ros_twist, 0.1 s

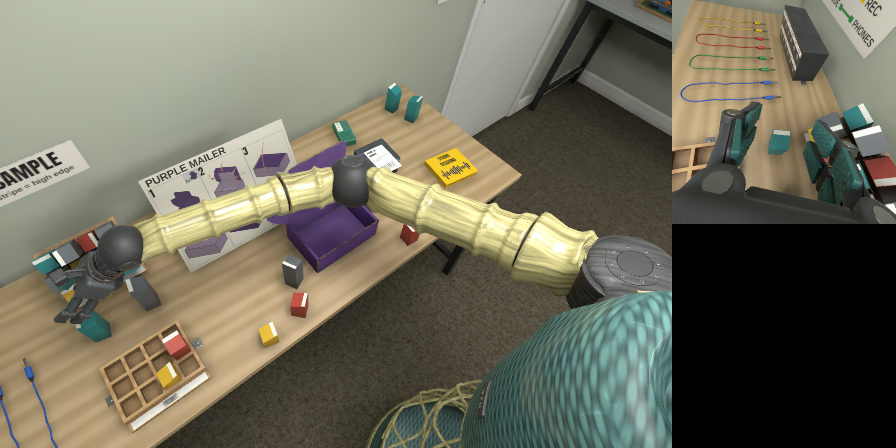R 1024 128 224, 56 45 -69, 63 -77 0, 66. Base. Camera 391 220 1053, 20 -52 -83, -91 -41 4

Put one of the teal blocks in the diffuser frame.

twist: {linear: {x: 0.062, y: -0.015, z: -0.062}, angular: {x: -0.03, y: 0.04, z: 0.35}}
gripper: {position: 0.066}
cmd_vel: {linear: {x: 0.000, y: 0.000}, angular: {z: 0.00}}
